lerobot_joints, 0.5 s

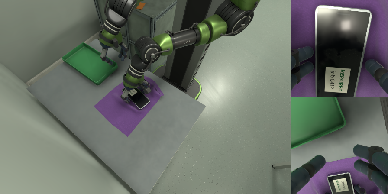R joints -23 -11 116 -25 -74 -140, 431 -120 102, 0 0 -100, -96 28 0, 38, tips 0 -28 145, 12 27 146, -12 27 147. L joints -28 -1 92 -15 -54 -157, 481 33 17, 0 0 -100, 99 -16 0, 70, tips 0 44 145, 12 -43 147, -12 -43 147. Torso joints 705. Base. Camera 730 287 619, -39 -30 -87, -62 78 0
{"right_j1.pos": -23.2, "right_j2.pos": -10.7, "right_j3.pos": 116.1, "right_j4.pos": -25.1, "right_j5.pos": -74.2, "right_j6.pos": -140.3, "right_grip.pos": 30, "right_thumb_x.pos": 0.0, "right_thumb_y.pos": -28.1, "right_thumb_z.pos": 145.5, "right_index_x.pos": 11.5, "right_index_y.pos": 26.7, "right_index_z.pos": 146.3, "right_middle_x.pos": -11.5, "right_middle_y.pos": 26.9, "right_middle_z.pos": 146.5, "left_j1.pos": -28.1, "left_j2.pos": -0.9, "left_j3.pos": 92.0, "left_j4.pos": -14.8, "left_j5.pos": -53.8, "left_j6.pos": -156.7, "left_grip.pos": 56, "left_thumb_x.pos": 0.0, "left_thumb_y.pos": 44.3, "left_thumb_z.pos": 145.2, "left_index_x.pos": 11.5, "left_index_y.pos": -43.1, "left_index_z.pos": 146.6, "left_middle_x.pos": -11.5, "left_middle_y.pos": -43.1, "left_middle_z.pos": 146.5, "t1.pos": 705.0, "forward.pos": 0.0, "left.pos": 0.0, "turn_left.pos": 0.0}

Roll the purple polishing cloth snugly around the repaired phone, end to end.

{"right_j1.pos": -23.1, "right_j2.pos": -10.6, "right_j3.pos": 116.0, "right_j4.pos": -25.0, "right_j5.pos": -74.2, "right_j6.pos": -140.4, "right_grip.pos": 30, "right_thumb_x.pos": 0.0, "right_thumb_y.pos": -28.2, "right_thumb_z.pos": 145.2, "right_index_x.pos": 11.5, "right_index_y.pos": 26.5, "right_index_z.pos": 146.6, "right_middle_x.pos": -11.5, "right_middle_y.pos": 26.7, "right_middle_z.pos": 146.9, "left_j1.pos": -28.1, "left_j2.pos": -0.8, "left_j3.pos": 91.5, "left_j4.pos": -14.9, "left_j5.pos": -53.4, "left_j6.pos": -156.5, "left_grip.pos": 39, "left_thumb_x.pos": 0.0, "left_thumb_y.pos": 36.9, "left_thumb_z.pos": 145.2, "left_index_x.pos": 11.5, "left_index_y.pos": -38.1, "left_index_z.pos": 146.5, "left_middle_x.pos": -11.5, "left_middle_y.pos": -36.7, "left_middle_z.pos": 146.4, "t1.pos": 704.8, "forward.pos": 0.0, "left.pos": 0.0, "turn_left.pos": 0.0}
